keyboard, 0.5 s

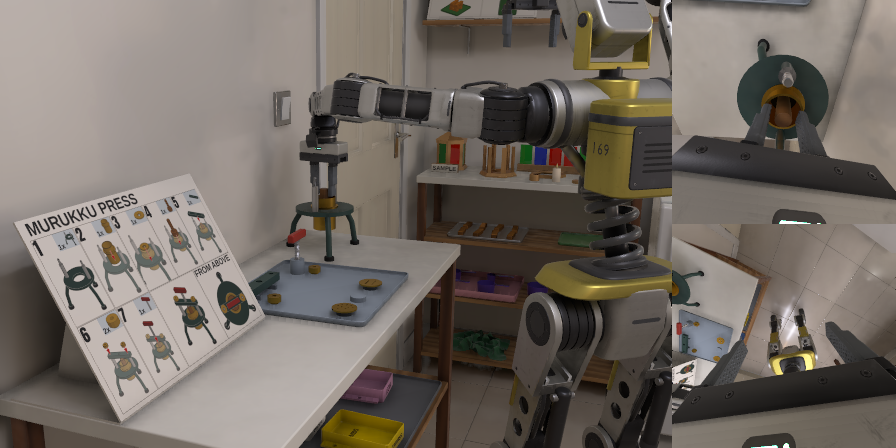R 454 -18 1741, 0 100 0, 96 0 29, 110. L -30 335 1743, 0 100 0, -86 0 52, 36. Base. Camera 486, 0 23 97, 100 0 0

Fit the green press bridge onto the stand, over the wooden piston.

L> a2 r66 s5 q1
